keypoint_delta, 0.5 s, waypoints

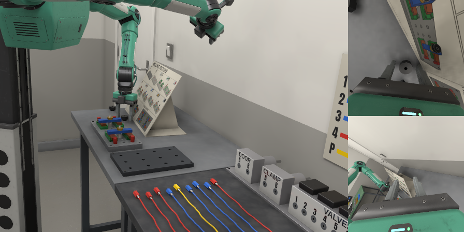R 121 100 1326, 11 48 87, 77 51 -38, 40. L -209 533 1702, 0 100 0, 94 1 -35, 58. Base. Camera 549, 2 29 96, 100 -6 0

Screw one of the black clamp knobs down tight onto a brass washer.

R500500500 L499500501468500512532500488 B500500500
